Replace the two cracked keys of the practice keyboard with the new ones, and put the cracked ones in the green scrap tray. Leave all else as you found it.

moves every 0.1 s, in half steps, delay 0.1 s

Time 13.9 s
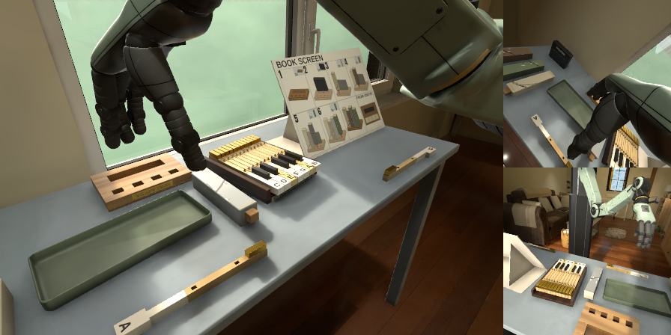C528 R471533325500600500415500553115t519487648i527625649m505626650r484626645e573520318

hold
Rm500498500
Ri497500500m500477498r500488501
Ri495500500m501448482r500451492
Ri493500499m502436455r502430465
Rm502455450r503442438
Rm502481465r503474446
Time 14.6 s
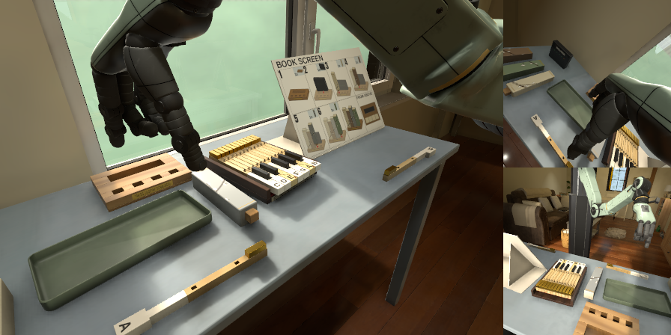C528 R471533325500600500415500553086t519487647i521622649m506562617r484561623e573520318

Rm501496487
Rm500499493r500500492
Rm500500495
Rm500500496r500500499 B505500500
B517500500
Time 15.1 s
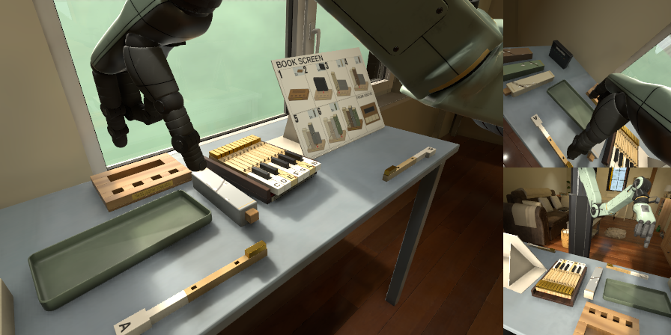C528 R470533325500600500415500553081t520487647i520621650m508553591r486548580e573520318

B530500499
B537500499
B537500499
B530500500
B516500500
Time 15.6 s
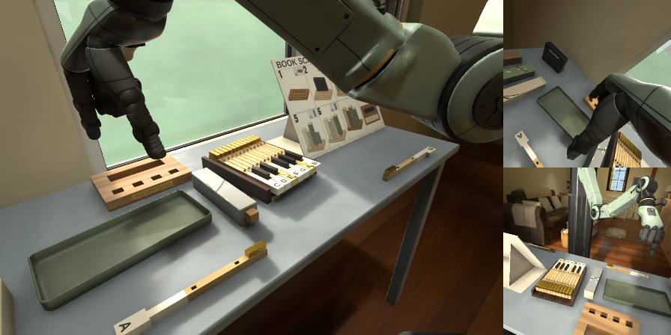C528 R455534335500600500416500554081t520487647i520621650m508553590r486548580e559520326

hold
hold
hold
hold
R503510521498502499500t500501500i499500500
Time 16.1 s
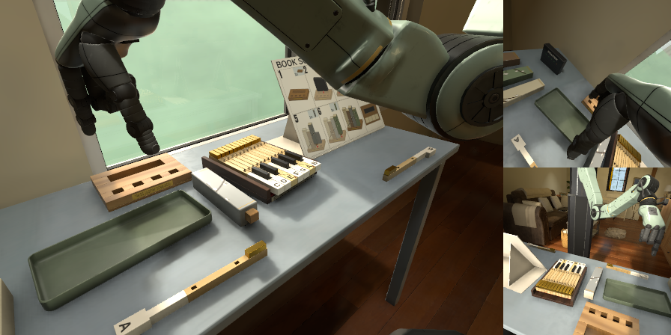C528 R454533336500600500416500554081t520487647i520621650m508553590r486548580e556520328

R516514542498502496500t500504501i500497500
R526518565498504496500t500507501i500494500
R533524584496506495500t500509501i500491500
R535532595494506494500t500510500i500490500
R536534598496504495500t500510500i500490500
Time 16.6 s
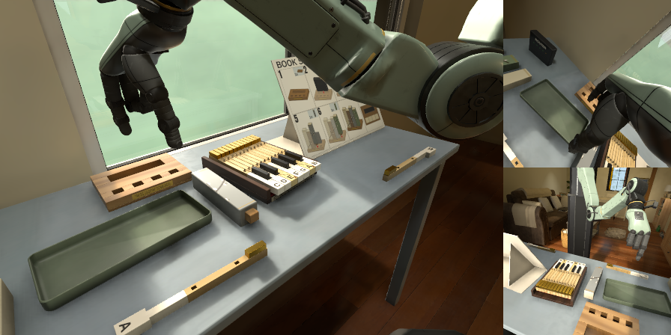C528 R460538352504600497418505557067t520496649i519612650m508553590r486548580e560522335

R536534598496506495500t500511500i500490500
R537530596494506494500t500511500i500490500
R537532596496506492500t500511500i500489500
R538534599497506493500t500511500i500489500
R536534598496506495500t500510500i500495500
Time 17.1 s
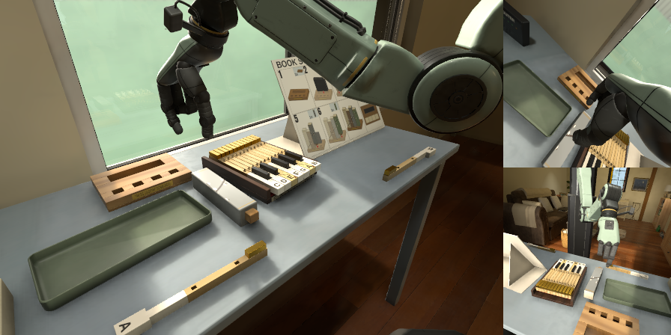C528 R471548379509599492421512560042t520513649i520595650m508553590r486548580e566525346

R536532598496508495500t500510500i500495500
R536530598496508495500t500502500i500495500m500500499
R536530598496506495500t501512498i502482497m500500497r500500497
R538532599496506495500t499500500i500499500m500500501r501500500
R536532598496506495500t500502500i499500500m500500501
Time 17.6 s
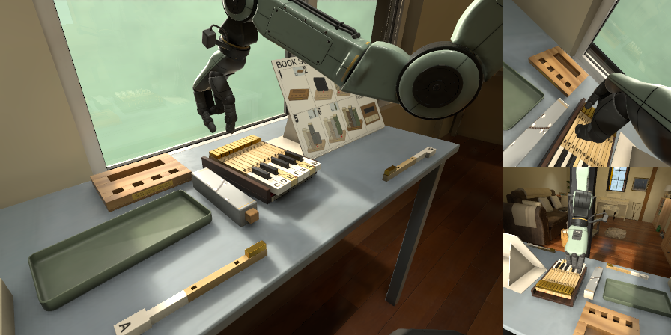C528 R481557407514598486426520564020t520527648i521580649m508552588r486549578e569524357

R536532598496506495500t499497501i498508501r500500501
R537532596496506495500i499503500
R535530595498506496500
R533530589498506496500i500501500
R523532563
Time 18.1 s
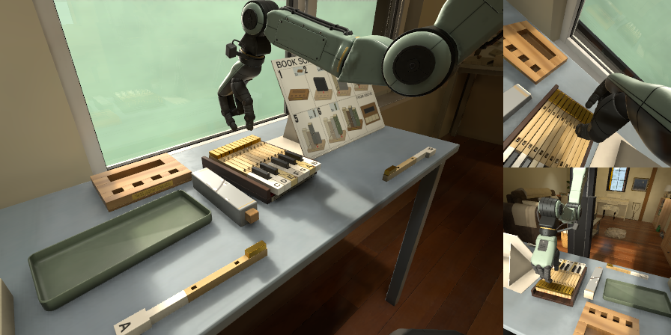C528 R491566434518596480431526567026t519524649i519587650m508552590r487548579e569519371

R513530535500502500500
R506520513
hold
hold
hold
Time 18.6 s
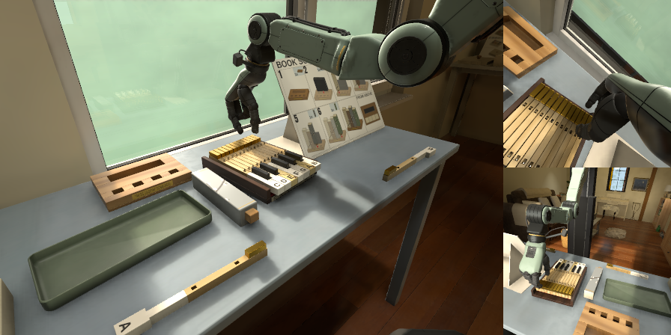C528 R494571440518596479432528568027t519524649i520587650m508552590r487548579e569516376

R503502499504500501500
R504506498509500504500
R502518497508500506500
R502528497505500503500
R501528498503500502500
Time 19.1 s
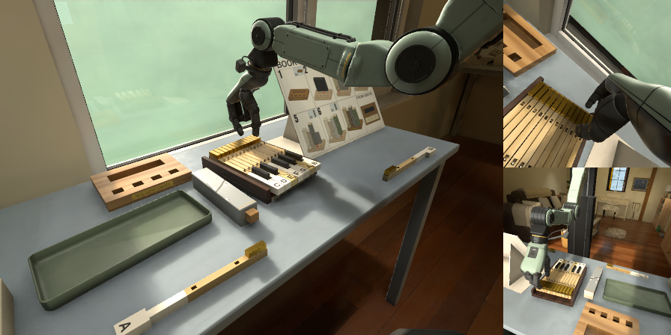C528 R494574440515598484431522569027t519524649i520587650m508552590r487548579e572519373

R500526500
R500522500
R500518500
R500512500
hold
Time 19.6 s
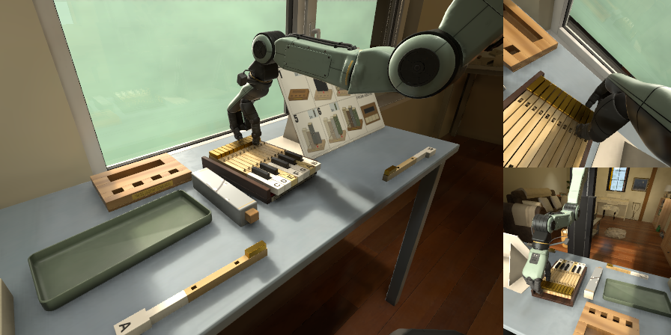C528 R494580440515598485431521569027t519524649i520587650m508552590r487548579e573520372

hold
Rt500504500i500497500
R501502498t500506500i500495500
hold
R500502500t500507499i500495500
Ri500500499
Rt501506499i501495499
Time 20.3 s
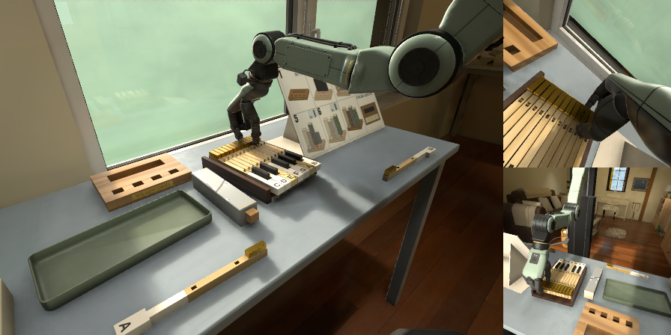C528 R494580440515598485431521569023t519527649i520585650m508552589r487548579e573520372

Rt502515497i502487497m500500497r500500497
Rt502522495i503478495m500500496r500500496
Rt502525494i503477494m500500496
Rm500500496r500500497
Rm500500496r500500497
Rm500500496r500500497
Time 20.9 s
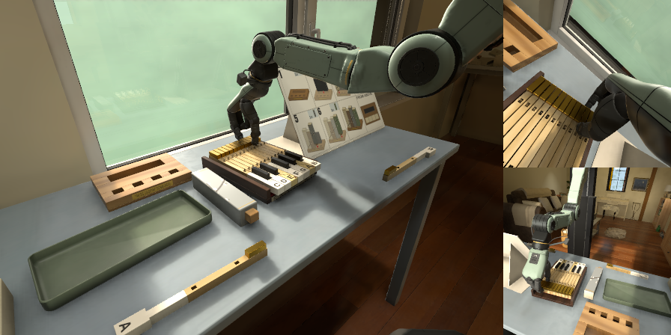C528 R494580440515598485431521569021t519528649i520582650m508553584r487549575e573520372

Rm500500496r500501497
Rm500500496r500501497
hold
Rm500501497r500501497
hold
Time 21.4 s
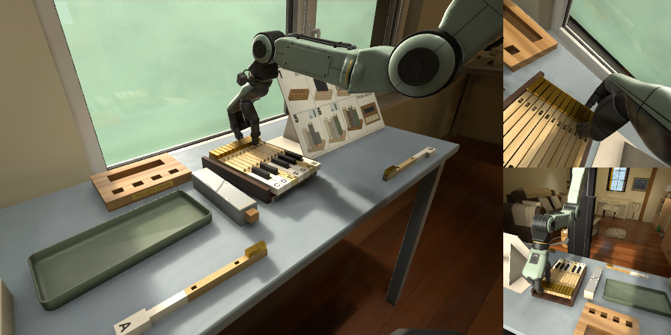C528 R494580440515598485431521569021t519528649i520582650m508553578r487550570e573520372

hold
Rt502525493r500497501
hold
hold
Rt502520495r500498501
Rr500498501
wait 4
R503492499
R503478499
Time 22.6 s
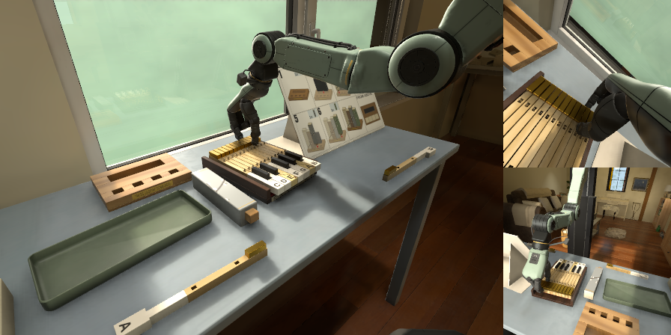C528 R494580440515598485431521569021t519528649i520582650m508554576r487546571e573520372

R500464500
R500458500
R498456499
R500462500
R499478502
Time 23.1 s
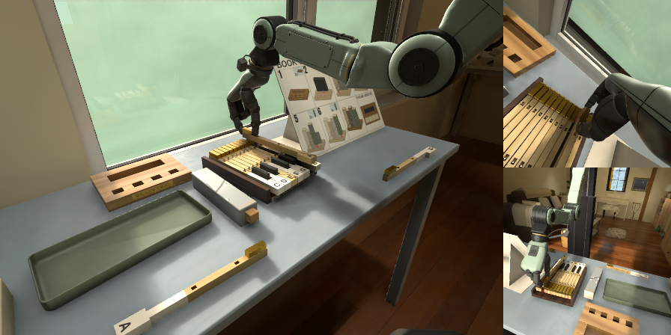C528 R494571440514598486431520569021t519528649i520582650m508554576r487546571e573520372

R499492502
hold
hold
R498498492498508499500
R497494483498516499500
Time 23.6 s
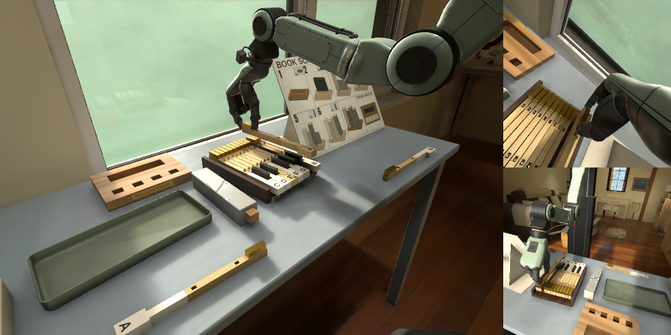C528 R494568440515598485431521569021t519528649i520582650m508554576r487546571e572519373

R494492472500526500500
R493492464501532498500
R490490460501536498500
R489492459500536500500
R486492455498536499500
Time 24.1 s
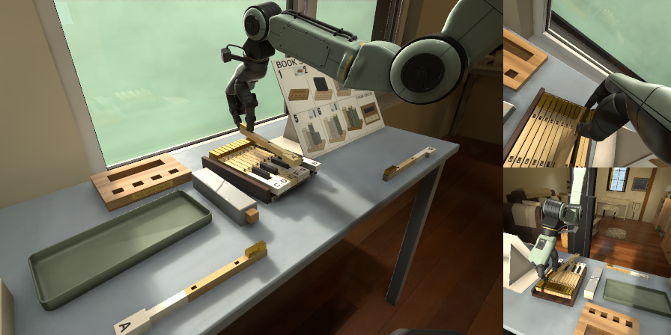C528 R492566432511598482451521585021t519528649i520582650m508554576r487546571e571522367

R485492454498538499500
R484494451498538499500
R484496448498536499500
R480496446500536500500
R477496444500536500500
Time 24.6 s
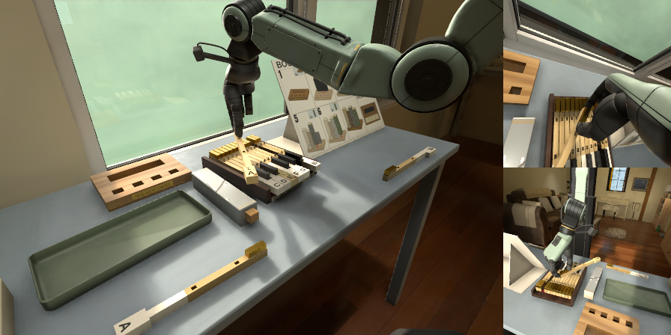C528 R488564419503598479485521597021t519528649i520582650m508554576r487546571e567522360

R475498440498538499500
R473500436498538499500
R470504432498536499500
R466506427498536499500
R461508424498536499500
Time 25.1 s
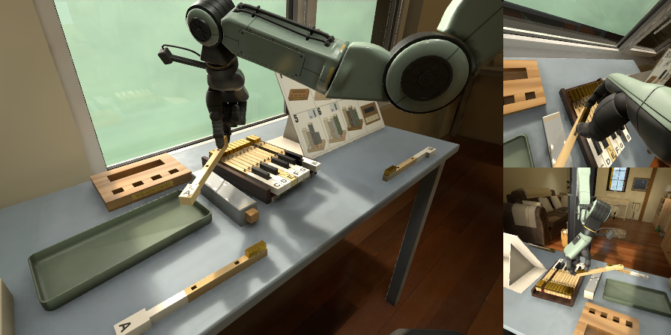C528 R481564402495598480520521596021t519528649i520582650m508554576r487546571e560520353

R459510420498536499500
R459510418500538500500
R462510415500538500500
R462510413497536501500
R465510412497536501500
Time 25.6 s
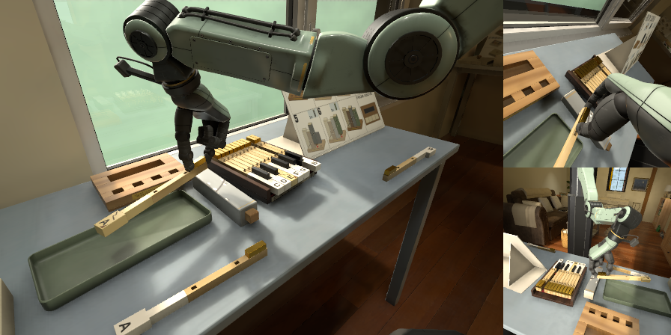C528 R469567379488598483553520582021t519528649i520582650m508554576r487546571e548512345

R476522420500530500500
R488536435500522500500
R496544462497512501500
R499540487
R501526498
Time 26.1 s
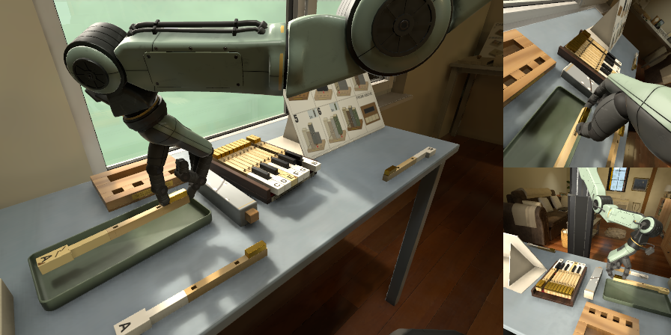C528 R464575360485598487572520566021t519528649i520582650m508554576r487546571e538503338

hold
hold
hold
R500512500501500503500
R500524500
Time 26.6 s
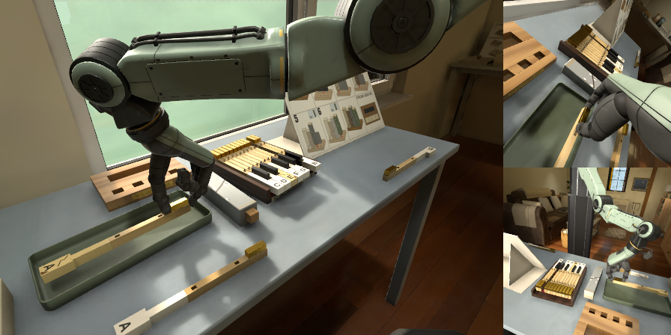C528 R464578360485598486572521566021t519528649i520582650m508554576r487546571e538503338

R502528501502500501500
R500526500
R500522500
R500514500
R500506500
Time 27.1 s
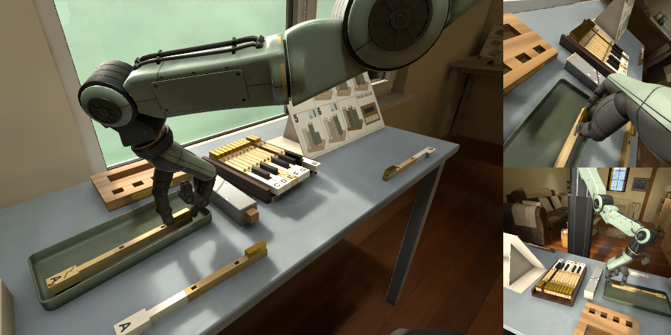C528 R464585360484598487572521567021t519528649i520582650m508554576r487546571e537502338

R500502500
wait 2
Rt501510498i502489498
Rt500499500i500499500
Ri500501500
hold
Rt500501500i500501500
Rt500499500i500501500
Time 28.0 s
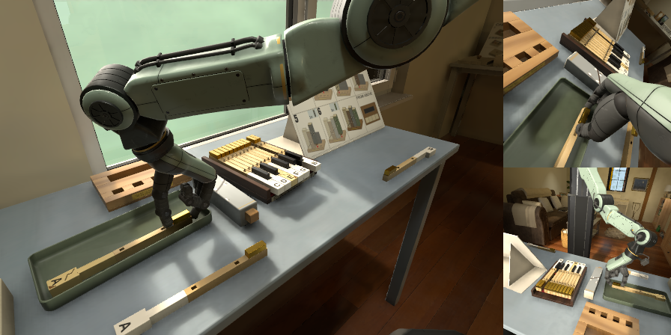C528 R464586360483598487572521567025t519525649i520584650m508554576r487546571e537502338

Rt500497500i500503500
Ri500503500
Ri500502500
hold
Ri500499500
Rt500501500m500500502r500500502
Ri499500500m500499507r500501505
Rm500500507r500501505
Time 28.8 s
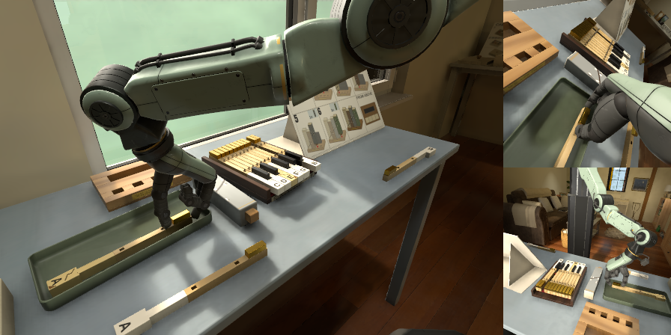C528 R464586360483598487572521567028t519523649i520586650m508553577r487545572e537502338

Rt500501500i500501500m500500507r500502505
R502488501m500499504
R502468501m500500502
R501448503m500500502r500501502
R501432506m500500503
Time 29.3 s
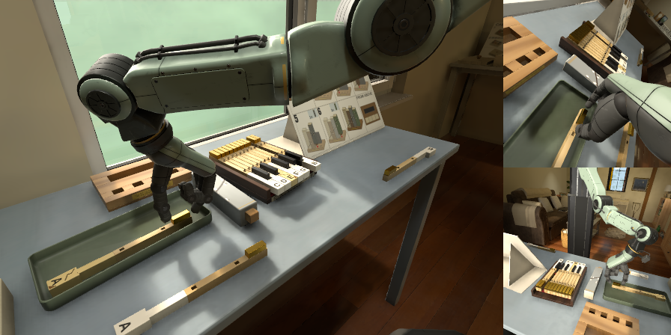C528 R464581360483598487572521567027t519524649i520587650m508552586r487548578e539504338

R505434518500494500500m500500503
R510448540502482501500r500500501
R516468556503470502500
R516486559505466503500m500500501
R516498556504464505500t500501500
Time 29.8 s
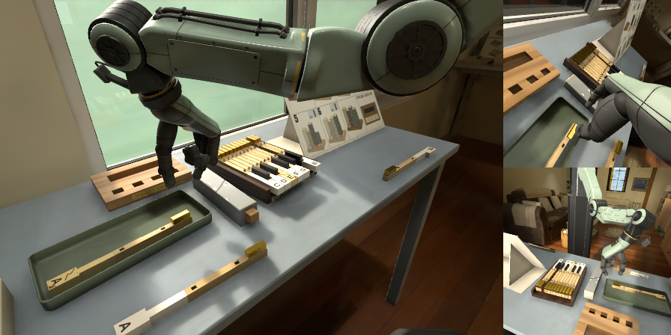C528 R466567369484598485559521578027t519524649i520588650m508552589r487548580e545510340

R514502555504464505500
R515502553504464505500
R515500553503464507500
R516500556503466507500
R517500554503466507500
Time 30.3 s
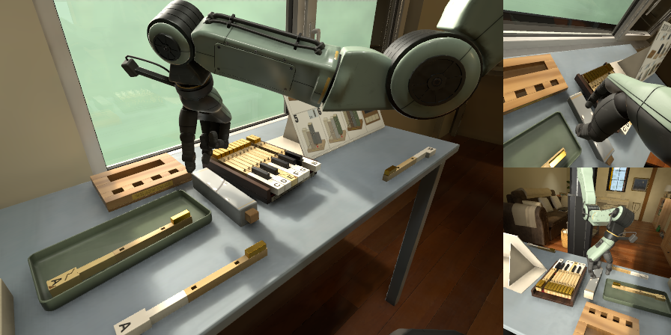C528 R470567384485597482528522594026t519525649i520588650m508552589r487548580e557519345

R515500553503464507500
R515500553503464507500
R515500553500466507500
R514500555500466507500
R514500555500466507500
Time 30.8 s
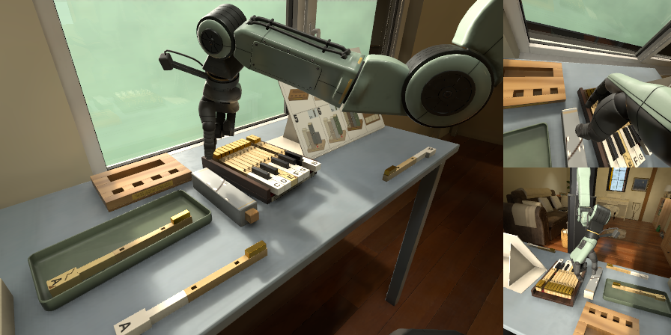C528 R475567399486597478493521597026t519525649i520588650m508552589r487548580e567524351

R515502553500464507500
R514500555500464507500
R514500555498466506500
R514500555498466506500
R514500555497466508500
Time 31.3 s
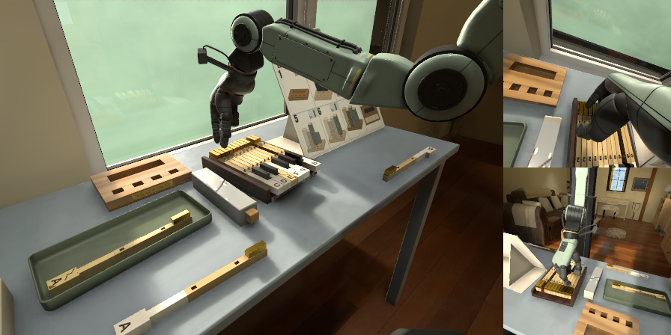C528 R479567414489596472459521589026t519525649i520588650m508552589r487548580e572525359

R515500553496466507500
R514500552497466505500
R512506544498472503500
R509516530498480503500
R503516517501490503500
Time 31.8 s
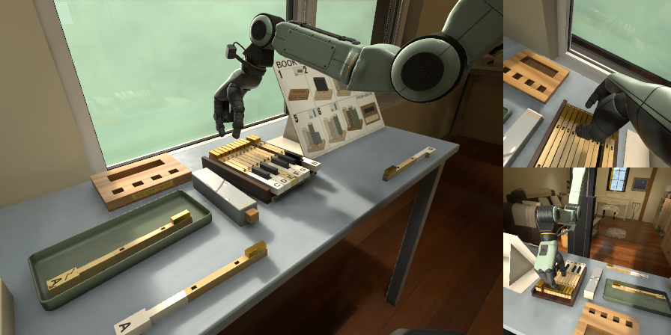C528 R482569427494594467433521572026t519525649i520588650m508552589r487548580e573521370

R501508506
R502502501500500500500
hold
R500500500
R499508497
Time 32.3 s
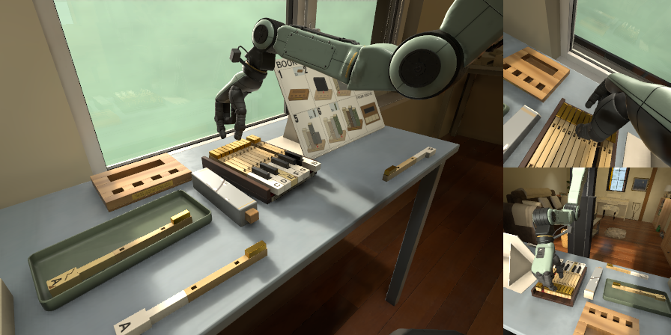C528 R483570429494594466431521569026t519525649i520588650m508552589r487548580e573520372

R501524498
R501534498
R500532500
R500528500
R500524500
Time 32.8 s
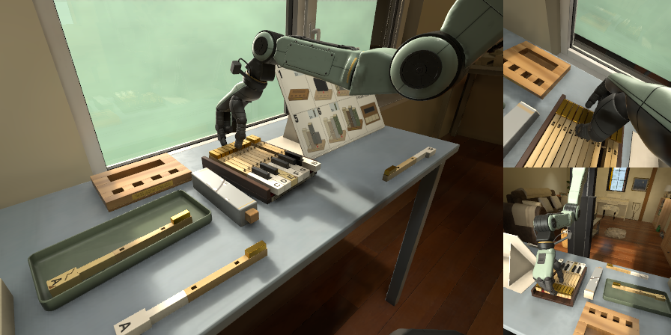C528 R483577429495594466431521569026t519525649i520588650m508552589r487548580e573521371

R501518498
hold
hold
R500502500t500504500i500497500
Rt500506500i500495500
hold
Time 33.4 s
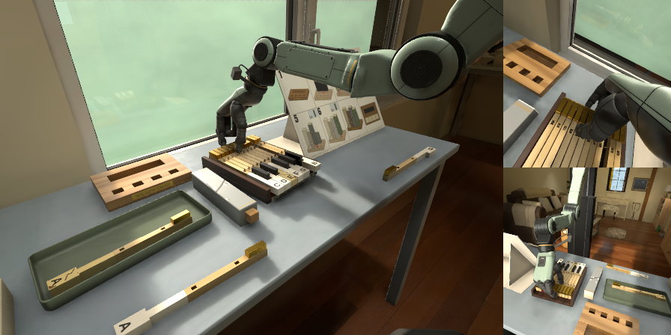C528 R483580429495594466431521570026t520525649i520587650m508552589r487548580e573521371

Rt500507499i500498500
Rt500502499
Rt500510498i501490498m500500499r500500499
Rt501519496i503482496m500500496r500500496
Rt502526493i504477493
Ri503478494m500500496r500500496
Ri503478494m500500496r500500497
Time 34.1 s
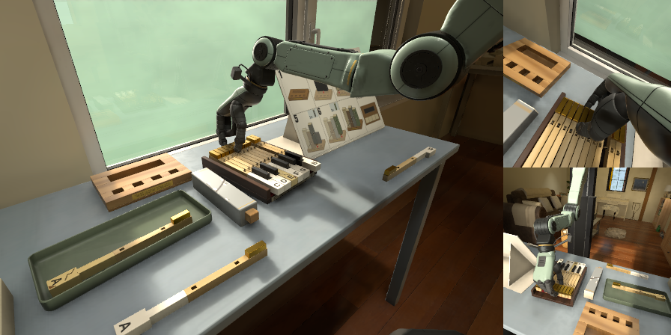C528 R483580429495594466431521570020t520528649i520583650m508552586r487548576e573521372

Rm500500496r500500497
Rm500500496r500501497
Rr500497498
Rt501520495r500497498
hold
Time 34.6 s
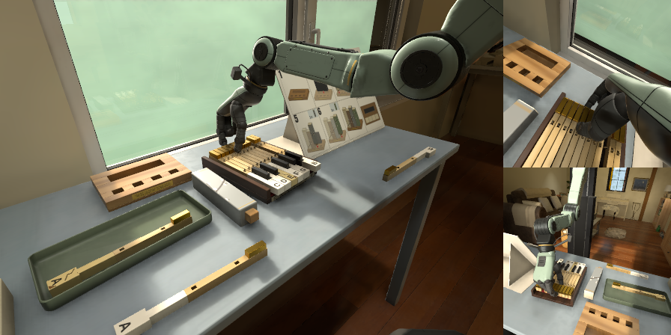C528 R483580429495594466431521570020t520528649i520583650m508552580r487547572e573521371

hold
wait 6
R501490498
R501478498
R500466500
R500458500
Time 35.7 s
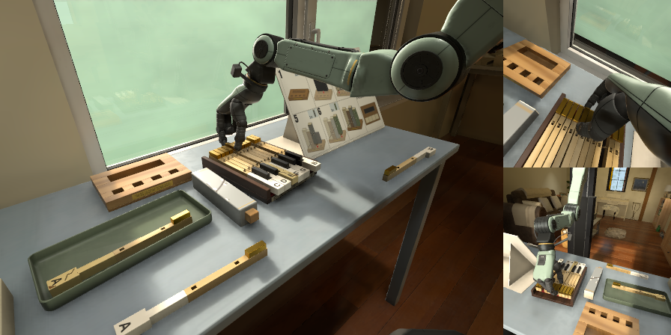C528 R483577429494594467431521570020t520528649i520583650m508552580r487546571e573521371

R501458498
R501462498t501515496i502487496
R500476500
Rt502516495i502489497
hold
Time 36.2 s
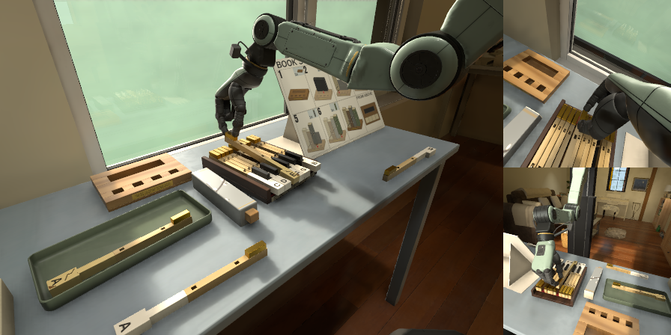C528 R483568429494594467431520570010t519534648i521574648m508552580r487546571e573521372

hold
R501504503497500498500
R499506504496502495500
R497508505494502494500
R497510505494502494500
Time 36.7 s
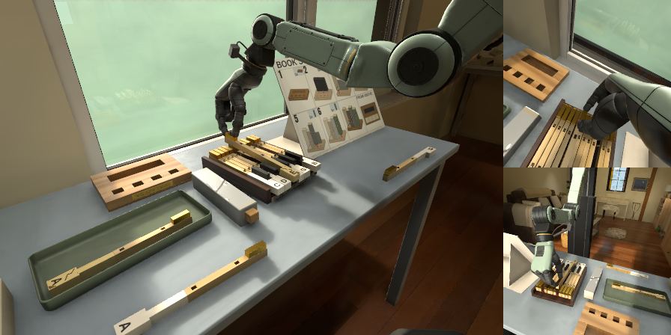C528 R483569429495594465432523570010t520534648i522574648m508552580r487546571e572520373

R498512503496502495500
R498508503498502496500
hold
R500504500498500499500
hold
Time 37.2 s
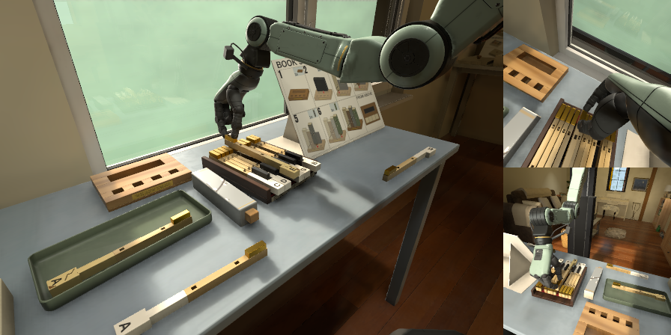C528 R482570430498592462435528570010t520534648i522574648m508552580r487546571e569517375

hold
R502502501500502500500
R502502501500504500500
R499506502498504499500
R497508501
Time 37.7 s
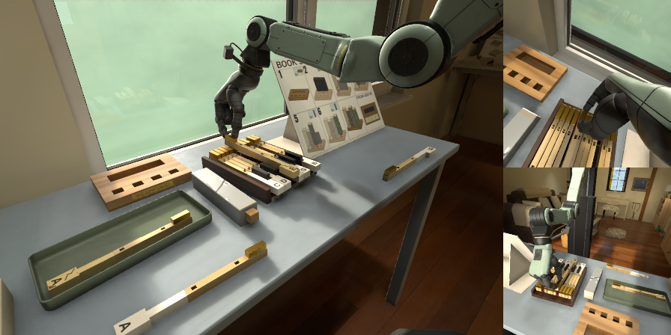C528 R482570430498592461436529571010t519534648i522574648m508552580r487546571e569517375

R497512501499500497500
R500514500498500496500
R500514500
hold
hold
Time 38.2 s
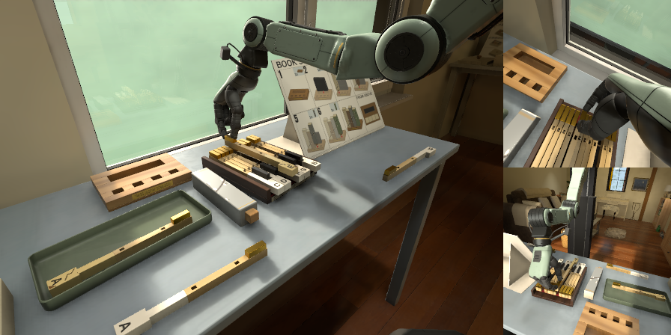C528 R482571430500591459437531571011t520533648i522573648m508552580r487546571e567515377

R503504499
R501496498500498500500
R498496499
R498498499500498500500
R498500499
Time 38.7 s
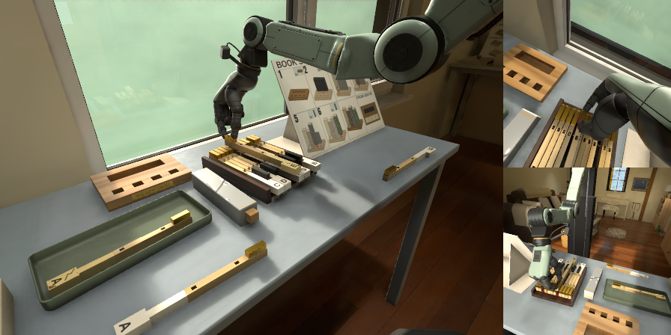C528 R482571430500591459437532571011t519533648i522573648m508552580r487546571e568515377

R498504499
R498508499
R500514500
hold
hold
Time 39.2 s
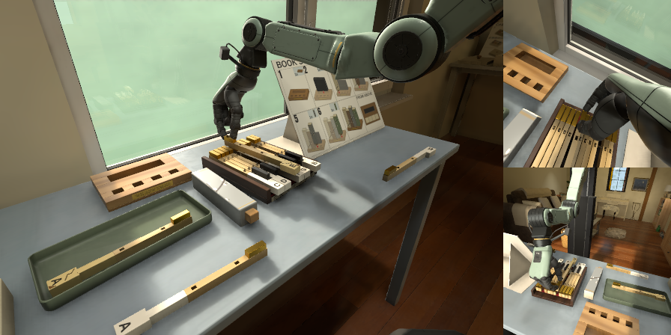C528 R481571430500591459436532570011t520532648i522573648m508552580r487546571e567515377

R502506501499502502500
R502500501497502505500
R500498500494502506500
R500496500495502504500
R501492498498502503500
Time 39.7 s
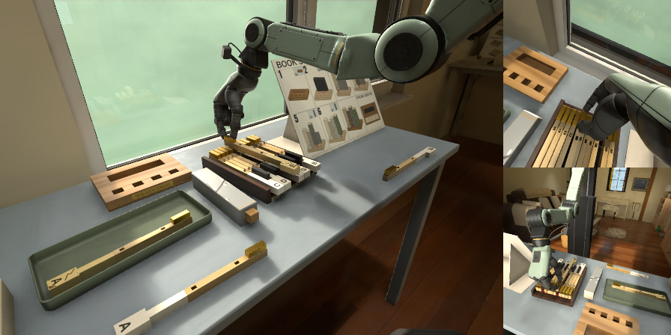C528 R481571430498590457436532570011t519533648i522573648m508552580r487546571e568515377

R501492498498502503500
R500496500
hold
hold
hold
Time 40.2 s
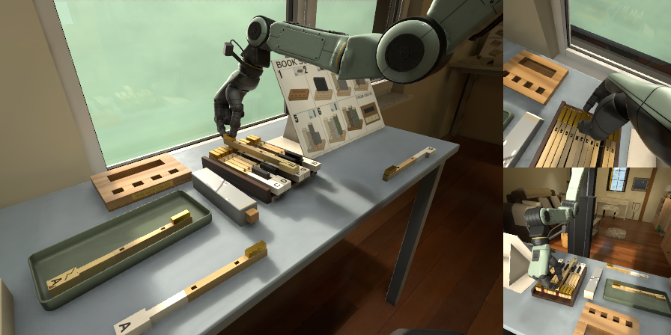C528 R481570430495589455436532570010t519533648i522573648m508552580r487546571e569515377

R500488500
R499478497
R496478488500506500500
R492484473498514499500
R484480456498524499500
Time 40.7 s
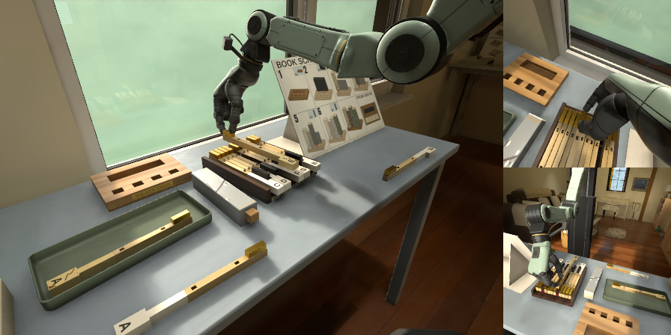C528 R481566429494589455438532572010t519533648i522573648m508552580r487546571e569516376

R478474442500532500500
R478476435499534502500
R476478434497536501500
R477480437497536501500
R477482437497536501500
